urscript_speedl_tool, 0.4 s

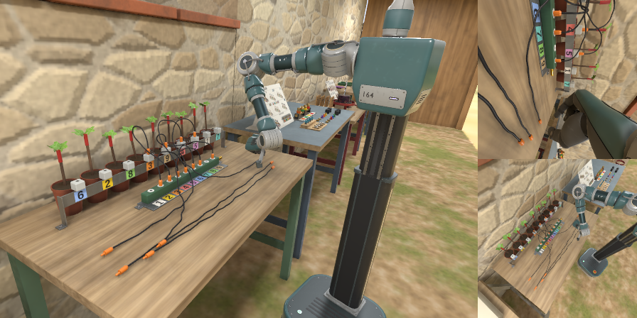R 115 451 1220, 37 60 71, -87 -3 49, 10, tips 15 29 125, 15 65 125, 6 44 74, -10 40 66, -21 39 60. Base. Camera 558, 2 37 93, 100 -6 0

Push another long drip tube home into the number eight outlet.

speedl(in_tool([-0.005, 0.000, 0.006, 0.00, 0.00, 0.00]), a=5)
rq_move(228)
set_thumb([0.000, 0.000, 0.000])
set_index([0.000, 0.000, 0.000])
set_middle([0.000, 0.000, 0.000])
set_ring([0.000, 0.000, 0.000])
set_little([0.000, 0.000, 0.000])
set_base([-0.175, -0.045, -0.006])
